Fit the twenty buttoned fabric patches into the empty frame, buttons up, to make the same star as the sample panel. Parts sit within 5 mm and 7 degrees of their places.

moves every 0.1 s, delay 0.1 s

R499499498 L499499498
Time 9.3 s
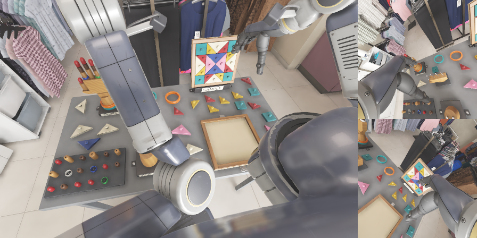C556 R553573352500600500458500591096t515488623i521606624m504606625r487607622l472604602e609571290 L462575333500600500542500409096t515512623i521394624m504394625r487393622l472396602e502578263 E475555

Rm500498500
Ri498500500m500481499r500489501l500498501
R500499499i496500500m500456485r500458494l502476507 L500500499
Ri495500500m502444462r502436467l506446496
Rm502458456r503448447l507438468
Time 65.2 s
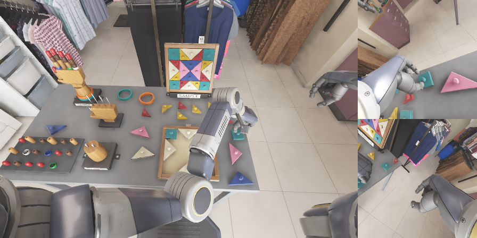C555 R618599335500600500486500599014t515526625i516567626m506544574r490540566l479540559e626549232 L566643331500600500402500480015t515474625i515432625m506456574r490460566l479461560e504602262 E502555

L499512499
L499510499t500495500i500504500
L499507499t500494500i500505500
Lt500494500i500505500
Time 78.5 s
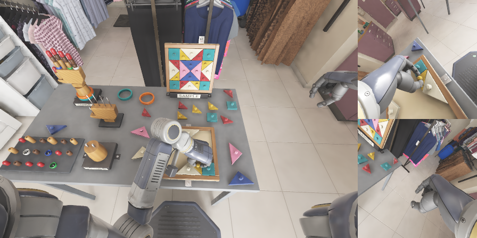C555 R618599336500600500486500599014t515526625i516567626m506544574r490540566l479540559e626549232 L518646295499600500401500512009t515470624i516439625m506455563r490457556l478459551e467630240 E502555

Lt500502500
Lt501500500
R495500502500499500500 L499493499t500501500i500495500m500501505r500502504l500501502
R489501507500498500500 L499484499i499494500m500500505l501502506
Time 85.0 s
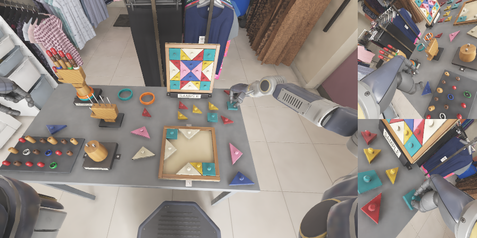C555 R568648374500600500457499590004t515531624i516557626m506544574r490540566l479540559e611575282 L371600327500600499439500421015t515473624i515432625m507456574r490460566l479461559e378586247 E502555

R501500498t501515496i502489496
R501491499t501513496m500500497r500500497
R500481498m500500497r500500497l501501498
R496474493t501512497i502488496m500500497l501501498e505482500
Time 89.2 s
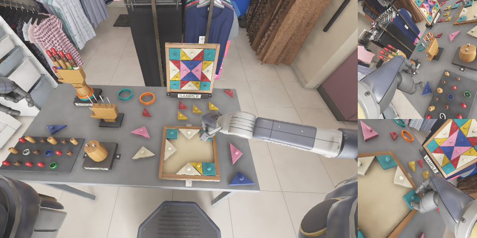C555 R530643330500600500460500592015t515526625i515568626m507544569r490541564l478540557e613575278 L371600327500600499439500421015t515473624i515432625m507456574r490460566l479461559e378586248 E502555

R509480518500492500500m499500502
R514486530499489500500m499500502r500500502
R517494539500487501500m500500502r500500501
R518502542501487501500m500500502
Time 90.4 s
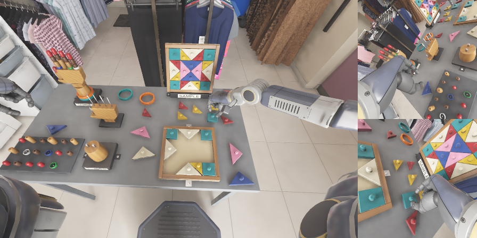C555 R540643355500600500434500575015t515526625i515568626m506543574r490540566l479539559e611566284 L371600327500600500439500421015t515473624i515432625m507456574r490460566l479461559e378586247 E502555

hold
R501506500
R501512500
R500513499e497505503
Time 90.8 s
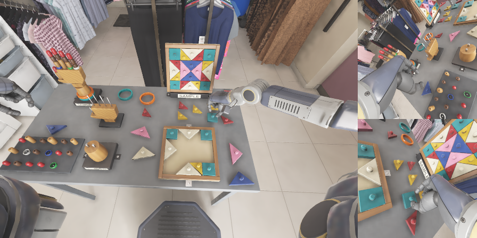C555 R540644355500600500434500575015t515526625i515568626m506543574r490540566l479539559e611568284 L371600327500600500439500421015t515473624i515432625m507456574r490460566l479461559e378586247 E502555

R500511499t500506500i500495500
R501507499i500494500
Rt500506500i500494500
Rt500506500i501493500
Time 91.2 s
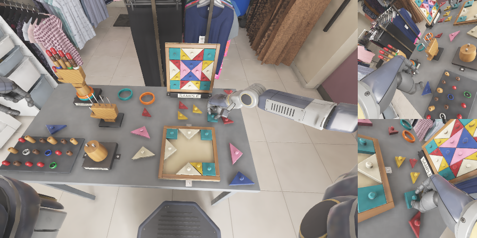C555 R540648356500600500433500575009t515530625i515564626m506543574r490540566l479539559e610568285 L371599327500600500439500421015t515473624i515432625m507456574r490460566l479461559e378586247 E502555

Rt500506500i501493500
Rt500501499i501492499
Ri501492499
Rt500507498i501495498
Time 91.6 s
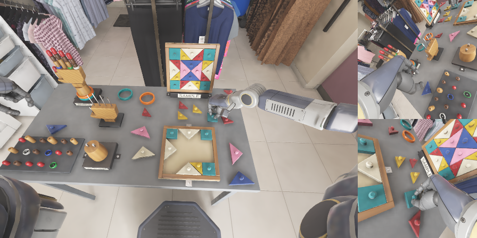C555 R540648356500600500433500575004t515532625i516558626m506543574r490540566l479539559e610568285 L371599327500600500439500421015t515473624i515432625m507456574r490460566l479461559e378586248 E502555

Rt501513497i501492497m500500498r500500498l500500499
R501500498t501518496i502489496m500500497r500500497l501500497
R501492498m500500497
R500481499t501515496i502487496m500500497r500500497
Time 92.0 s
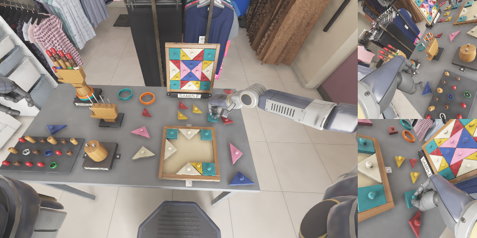C555 R540647355500600500433500575002t515534625i516558626m506543572r490540564l479539557e610567285 L371599327500600500439500421015t515473624i515432625m507456574r490460566l479461559e378586248 E502555

R499471497t501513496i502486495m500500497r500500497l500500498
R496468492t502512496m500500497l500500498e503477499
R486475480m500500497r500500497l500500498e501476501
R475486468t502513496m500500497l500501498e500483501
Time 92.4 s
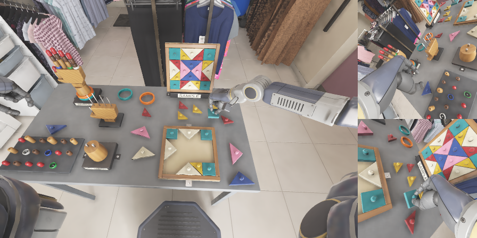C555 R539635353500600500434500575002t515534625i516558626m507544569r490540561l479539555e612558284 L371599327500600499439500421015t515473624i515432625m507456574r490460566l479461559e378586248 E502555

R470494462m500500497r500501497l500501498e498490503
R468498459
R468500458500499500500m500500497r500501498l500501498
R468500459
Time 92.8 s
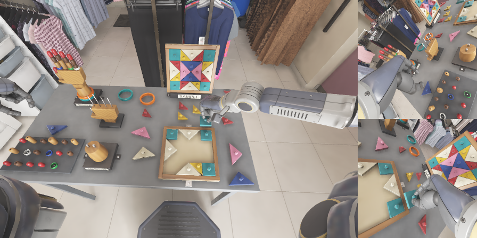C555 R525634336500600500433500574002t515534625i516558626m507544566r490541558l479540553e610559286 L371601327500600499439500421015t515473624i515432625m507456574r490460566l479461559e379587247 E502555

R468500459e489519511
R468500458m500501499r499501499l500501499e486519514
R468499458e479521517
R467499459e475522520
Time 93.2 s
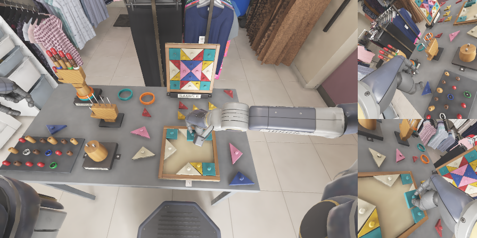C555 R511634318500600500433500574002t515534625i516558626m507544563r490542557l478542551e604567291 L371600327500600500439500421015t515473624i515432625m507456574r490460566l479461559e378586248 E502555

R468500459499499500500
R469502459
R472507463
R477513469
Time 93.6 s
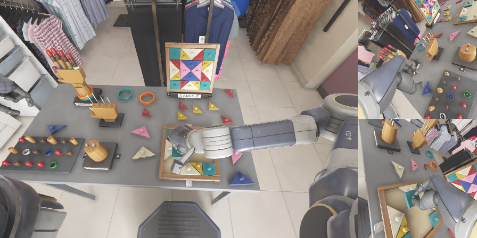C555 R496634301500600500432500574002t515534625i516558626m507545563r490542556l478542551e589578300 L372599327500600499439500421015t515473624i515432625m507456574r490460566l479461559e378586248 E502555

R487517481e478517505
R496518493e492509500
R501512498
hold
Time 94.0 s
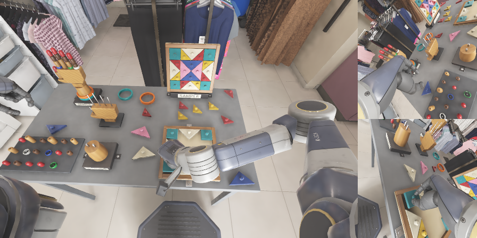C555 R491641294500600499432501574002t515534625i516558626m507545563r490542556l478542551e584584301 L372600327500600500439500421015t515473624i515432625m507456574r490460566l479461559e379586248 E502555

hold
R500499499501499500500
hold
R501500499500500500500
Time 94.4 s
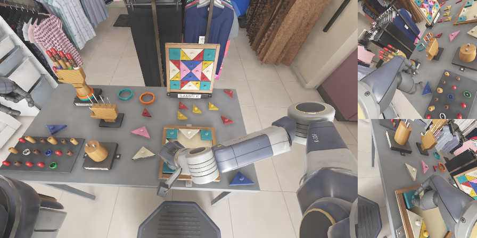C555 R491642294500600500432500573002t515534625i516558626m507545563r490542556l478542551e584584301 L372600327500600500439500421015t515473624i515432625m507456574r490460566l479461559e379586248 E502555

hold
hold
R501500500500502500500
R501500500500503500500
hold
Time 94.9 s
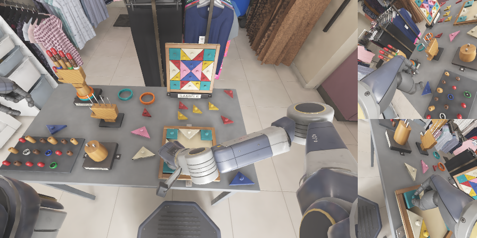C555 R491642294500600500434500575002t515534625i516558626m507545563r490542556l478542551e584585301 L372600327500600500439500421015t515473624i515432625m507456574r490460566l479461559e379586248 E502555

R500500499500501500500
hold
hold
R501504500
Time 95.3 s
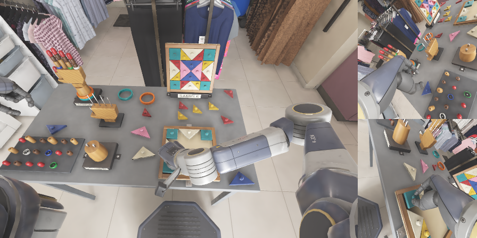C555 R491642294500600500434500575002t515534625i516558626m507545563r490542556l478542551e583585301 L372600327500600500439500421015t515473624i515432625m507456574r490460566l479461559e379586248 E502555

R501508500
R501508499
R501506498
R500503498
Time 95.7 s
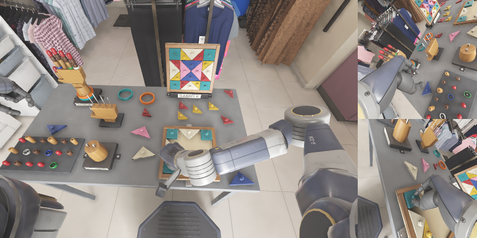C555 R491645294500600500434501575002t515534625i516558626m507545563r490542556l478542551e583587300 L372600327500600500439500421015t515473624i515432625m507456574r490460566l479461559e379586248 E502555

R500501499t502510497i502490497r500501500
Rt501503499i501497499
R501501499t500499500i500501500r500499500
Rt500498500i499502500r500499500
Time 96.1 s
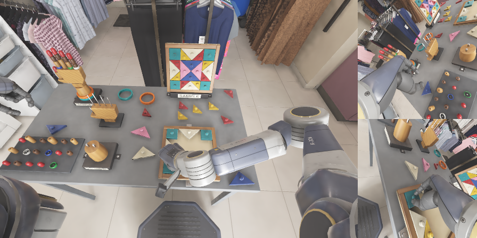C555 R491646294500600500434500575004t515533625i516558626m507545563r490542556l478542551e583587300 L372600327500600500439500421015t515473624i515432625m507456574r490460566l479461559e379586248 E502555

Rt500497500i499504500
Rt500496500i499505500
Rt500494499i499509499m500498503r500500503l500498504
Rm500497505r500499504l500499503
Ri499507499m500499507r500499508l501498506
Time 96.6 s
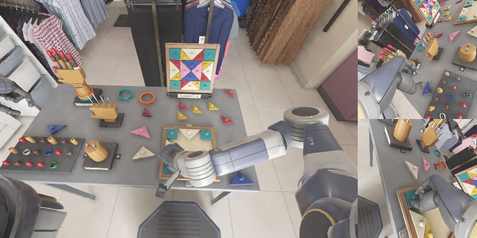C555 R491646294500600500434500575011t515528625i515564625m507544565r490541558l478541553e583587300 L372600327500600500439500421015t515473624i515432625m507456574r490460566l479461559e379586248 E502555

R501498499i500506500l500500503
R501490499i500503500m500500504l500500503
R498481500501501500500i500499500m500500502r500500502l500500502e496491507
R488479506501504500500i500497500m500500502e482493511
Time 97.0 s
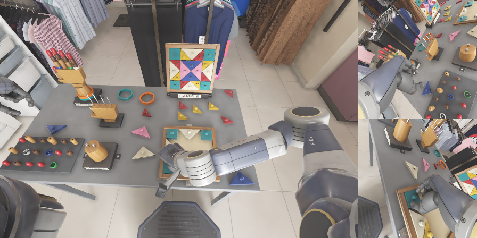C555 R491643294500600500435500576016t515526624i515571625m507543571r490541565l478540557e582585301 L372600327500600499439500421015t515473624i515432625m507456574r490460566l479461559e378586248 E502555

R477481513500507500500t500501500m499500502r500500501e471499512
R465487519500509500500l501500501e461502513
R458495523500511500500m500501502e453503511
R457502524500511500500l500499501e452504507
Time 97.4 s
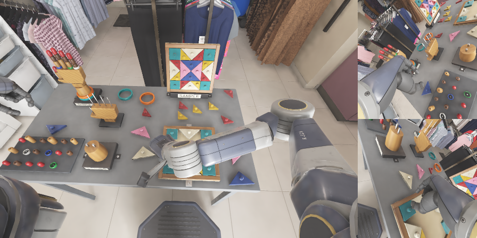C555 R479636301500600500443500582014t515526624i515568625m506542573r490540566l479540559e565586306 L372600327500600499439500421015t515473624i515432625m507456574r490460566l479461559e378586248 E502555

R461507522501510501500m500501501l500499501e457505502
R473512515501508501500e470506499
R486515508501506501500e483507497
R496510503
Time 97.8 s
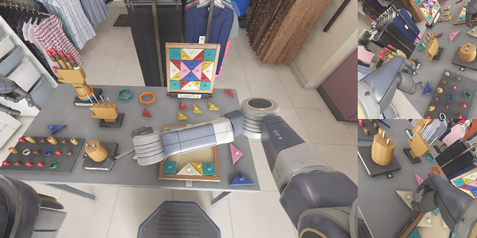C555 R464641309501600500455501590015t515526624i515568625m506543574r490540566l478539560e552588306 L372600327500600499439500421015t515473624i515432625m507456574r490460566l479461559e379586247 E502555

hold
hold
R501500499500500500500
R501501499
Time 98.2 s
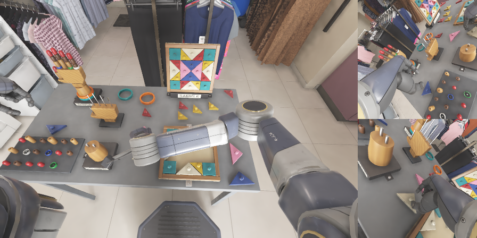C555 R463642310500600500457500590015t515526624i515568625m506543574r490540566l478539560e551589306 L372600327500600500439500421015t515473624i515432625m507456574r490460566l479461559e379586248 E502555

R500506499
R500511499
R501512499
R501510499t500503500i500498500
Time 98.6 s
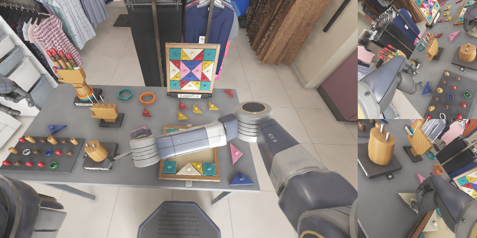C555 R463646310500600500457500590015t515526624i515568625m506543574r490540566l478539560e551591305 L372600327500600500439500421015t515473624i515432625m507456574r490460566l479461559e379586248 E502555

R501506500t500504500i500497500
R501503499
Rt500504500i500497500
Ri500497500
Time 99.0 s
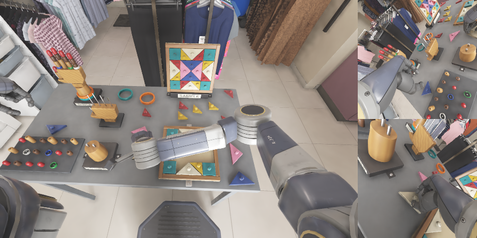C555 R463648310500600500457500590011t515529624i515566625m506543574r490540566l478539560e552591305 L372600327500600500439500421015t515473624i515432625m507456574r490460566l479461559e379586248 E502555

Rt500504500i500497500
Rt500505500i500496500
Ri500496500
Rt500499500i500495500
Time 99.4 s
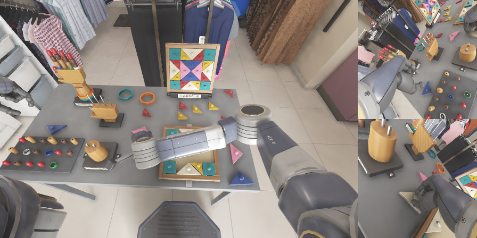C555 R463648310500600500457500590006t515532625i515562625m506543574r490540566l478539560e552591305 L372600327500600500439500421015t515473624i515432625m507456574r490460566l479461559e379586248 E502555

R501500500i500496500
R501492500i500495500
R502482499500499500500i500495500e501490505
R508474499500494500500i501495500e511484507
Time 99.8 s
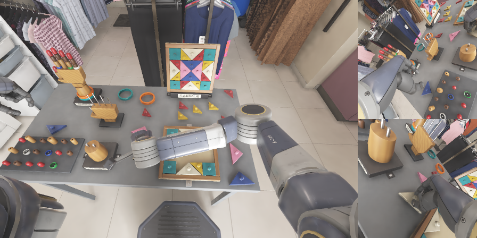C555 R463644310500600500456500590006t515530625i516558626m506543574r490540566l478539560e552589306 L372600327500600499439500421015t515473624i515432625m507456574r490460566l479461559e379586247 E502555

R516472499500488500500t500503499i500498499e524484506
R530480500500481500500t501509498i501495498m500500499r500500499l501500499e546483503
R543489500500475500500t502513497i502492497m500500497r500500497l501500497e564484495
R549495500500473500500t502513496i502489496e571482487
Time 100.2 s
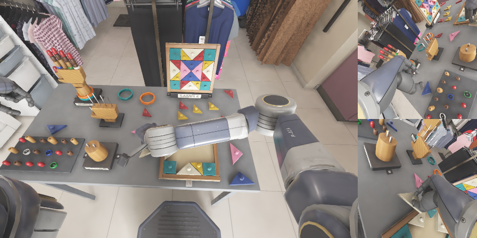C555 R476636310501600500434500575003t515532624i516557625m506544573r490540565l479539559e571582306 L372600327501600500439500421015t515473624i515432625m507456574r490460566l479461559e379586247 E502555

R550498499500473501500m500500497r500500497l501500497e568475481
R551499499499473500500t501511497i501488496m500500497r500500497l501500497e562467477
R550500499499473499500m500500497e551457477
R544500500500475500500m500500497r500500497l500500498e536450481
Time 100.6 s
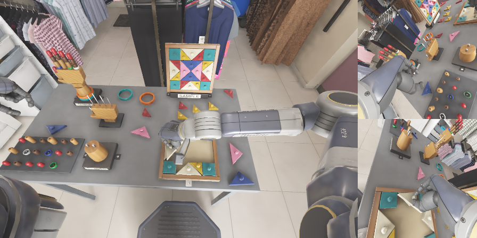C555 R497636310500600500409500541003t515532624i516556625m506544569r490540561l479539555e598568297 L371600327500600500439500421015t515473624i515432625m507456574r490460566l479461559e378586247 E502555

R539500501500479500500t502512497m500500497r500500497l500500498e525459483
R537500502500481500500e524486478
R538500502500480500500m500500497r500501498l500501498e526516471
R538499500499478500500e525532468
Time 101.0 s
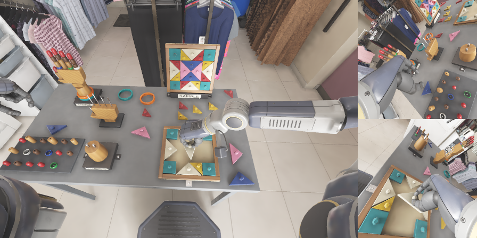C555 R514636311500600501401500512003t515532624i516556626m506544566r490540558l479539553e610561286 L372600327501600499439500420015t515473624i515432625m507456574r490460566l479461559e379586248 E502555

R539502499499477500500m500500497r500501498e518526473
R538507499500477500500
R528511499500483500500m500501498r499501499l500501499
R513515498500491500500
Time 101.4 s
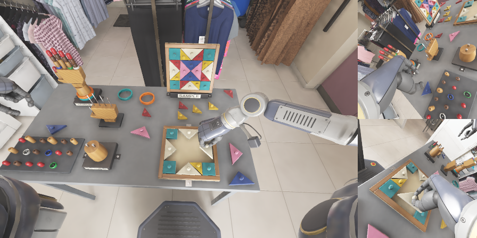C555 R529638311499600500402499482003t515532624i516556626m506544563r490541557l479540552e616571276 L371599327500600500439500421015t515473624i515432625m507456574r490460566l479461559e378586248 E502555

R503513499
R501506499500499499500r500502499l500501500
hold
hold
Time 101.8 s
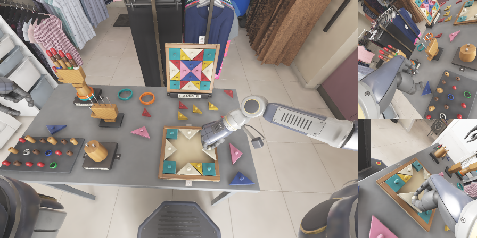C555 R530642311500600500402500479003t515532624i516556626m506545563r490543556l478542551e616573276 L371600327500600499439500421015t515473624i515432625m507456574r490460566l479461559e378586248 E502555

R500500499500501500500
R499500499500506500500
R498500498500510500500
R499501498500507500500
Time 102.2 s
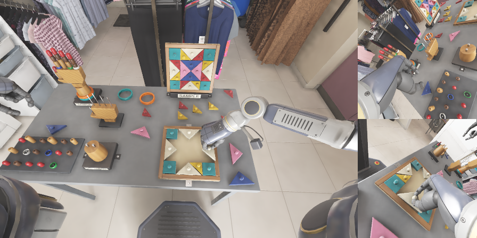C555 R529642310500600500401500487003t515532624i516556626m506545563r490543556l478542551e616573275 L371600327500600499439500421015t515473624i515432625m507456574r490460566l479461559e378586248 E502555

R500502499
R500504499
R501506499e499499502
R501506499e499499502
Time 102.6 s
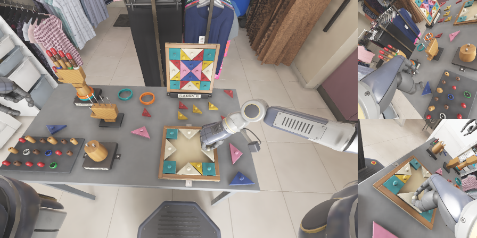C555 R529644310500600500401500489003t515532624i516556626m506545563r490543556l478542551e616573275 L371600327500600499439500421015t515473624i515432625m507456574r490460566l479461559e378586248 E502555

R501505499e500504499
R502503499e500503499
R503501499t501509498i501492497e501502498
R502501499t500503499i500497499e501500499
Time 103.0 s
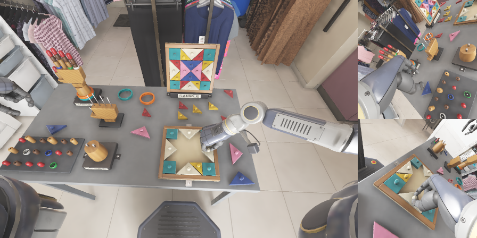C555 R530646310500600500401500489004t515532624i516556626m506545563r490543556l478542551e616574274 L371600327500600500439500421015t515473624i515432625m507456574r490460566l479461559e378586248 E502555

Rt500499500i500501500
Rt500498500i500502500
Rt500497500i499503500
Rt500496500i499504500
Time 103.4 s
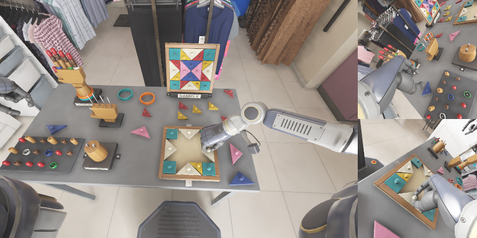C555 R530646310500600500401500489007t514530625i516558626m506545563r490543556l478542551e616574274 L371600327500600500439500421015t515473624i515432625m507456574r490460566l479461559e378586248 E502555

Rt500495500i499508500m500498503r500498504l501498502
Rt501499500m500497505r500499503l500499503
Ri500504500m500500506r500498507l501498506
R500498499t501500500i500503500m500500504r500500504
